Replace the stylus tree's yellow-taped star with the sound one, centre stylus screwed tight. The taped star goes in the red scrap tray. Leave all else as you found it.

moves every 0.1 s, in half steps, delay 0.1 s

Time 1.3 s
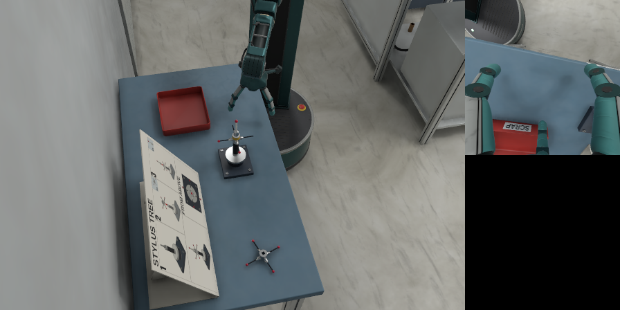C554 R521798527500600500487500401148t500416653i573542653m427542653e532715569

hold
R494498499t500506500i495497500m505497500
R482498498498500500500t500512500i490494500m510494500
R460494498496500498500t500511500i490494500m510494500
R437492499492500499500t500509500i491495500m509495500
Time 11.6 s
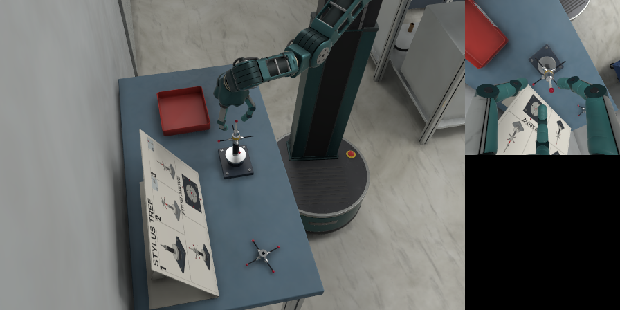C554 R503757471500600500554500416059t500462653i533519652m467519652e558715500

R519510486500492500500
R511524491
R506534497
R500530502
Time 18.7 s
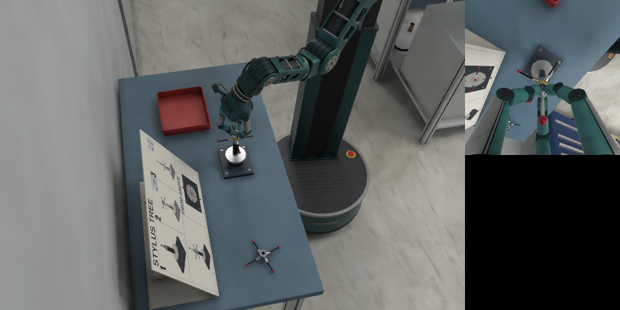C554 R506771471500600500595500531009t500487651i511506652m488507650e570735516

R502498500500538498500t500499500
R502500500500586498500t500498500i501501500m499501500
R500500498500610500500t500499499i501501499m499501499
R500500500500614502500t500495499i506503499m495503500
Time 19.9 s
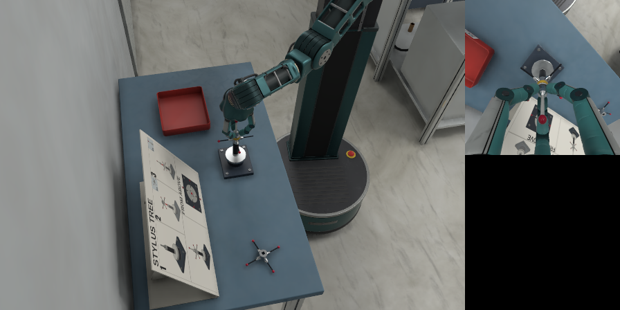C554 R506771470500600500534500406013t500485652i513507652m487507652e559715500

R500498500500456500500t500514492i483490489m517490489
R500498500500412500500t500512493i484491490m515491490
R500498500500390500500t500513493i483490489m516491490
R502498500498384500500t500516491i480488486m519489487
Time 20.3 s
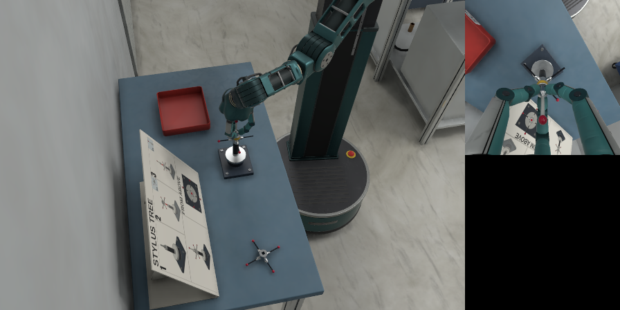C554 R506771470500600500569500427010t500487651i512507652m489507651e565725505

R500498500498384500500t500518489i477486483m523487484
R500498500500386502500t500519489i476486482m524486483
R500498500500386502500
R500498500498392500500t500515492i480489487m519489488
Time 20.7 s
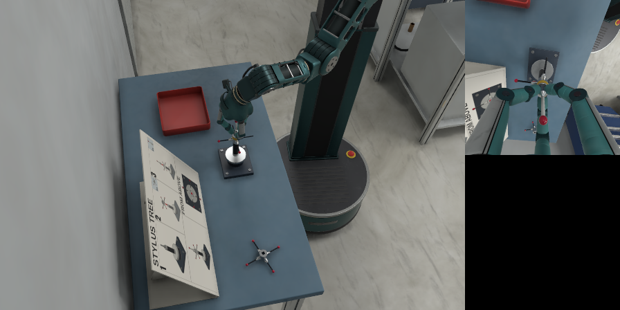C554 R506771470501600500600499492010t500487651i512507651m489506651e570733512

R500496502498430500500t500505498i493496497m507496497
R500498500498478500500t500499500i501500500m499500500
R500498500500540500500t500499500m499501500
R502500500500586500500t500498499i501501499m499501499
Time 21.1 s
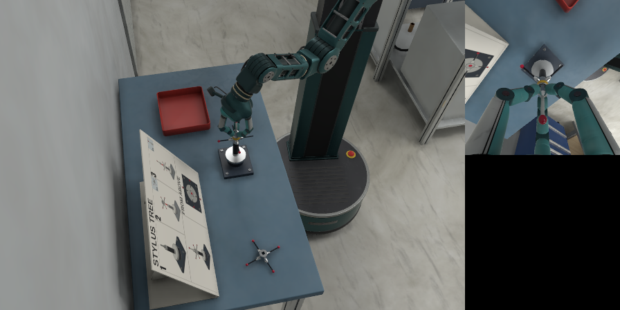C554 R506771470500600500592500539013t500485652i513508652m487507652e570735516

R502500500502610500500t500498499i502501499m499501499
R500500500502614500500t500494500i505503500m495503500
R498500500502616500500t500493501i506503501m494503501
R500500500502614500500t500500501i499500501m500500501
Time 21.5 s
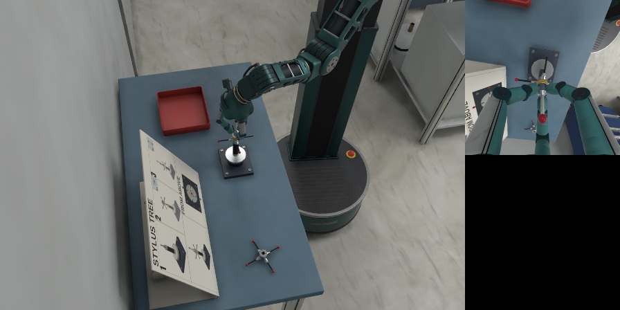C554 R506771470500600499593499463021t500481652i516509652m484509651e567728507

R500500500502614500500
R500500500502606500500t500504500
R500498502502570502500t500505500i496497500m504498500
R500498502500530502500t500501500i499499500m501500500
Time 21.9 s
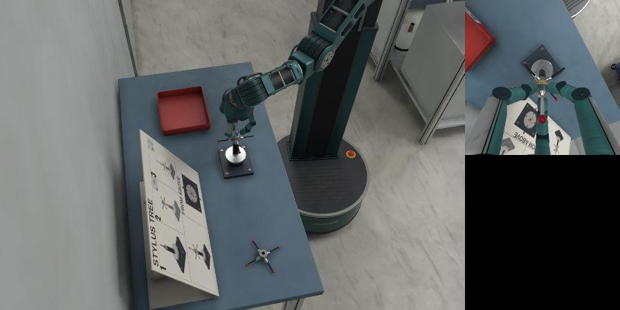C554 R506771470500600500546500411019t500482652i515509652m485509652e561718501

R500500500500508500500t500511495i486492492m514492492
R500498500500496498500t500520488i474485481m526485481
R500498498500456498500t500518490i476486483m524486484
R500498500498412500500t500519489i475486482m524486482
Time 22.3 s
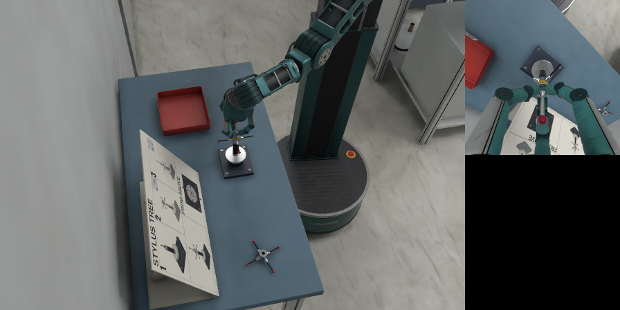C554 R506771470500600500538500407010t500487651i512507651m489507651e561717501

R502498500498390502500t500521487i472484478m526485480
R502498500500386502500t500524485i469482475m529483476
R500498500500384500500t500526483i467481471m532482473
R500498500500384500500t500527481i466480469m533481470
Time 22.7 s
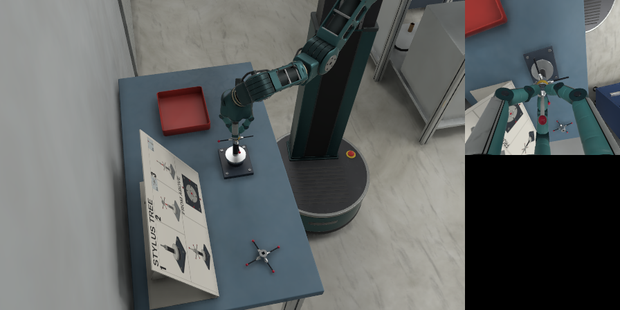C554 R506771470500600500592500461009t500487651i511507651m489506651e569730509

R500496502498384500500t500527482m533481471
R500496502498394500500t500521487i473484479m526485480
R500496500498430502500t500507497i490494495m510494495
R500496500498470502500t500499500i501500500m499500500
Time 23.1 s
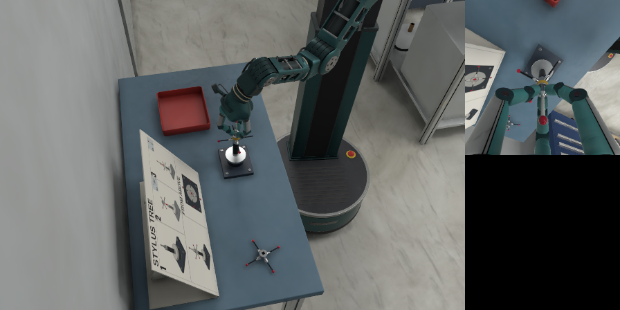C554 R506771470501600500593499537009t500487650i511507651m489506651e570736517

Rt500499500
Rt500498499i501501499m499501499
Rt500498499i501501499m499501499
Rt500494500i505503499m495503500
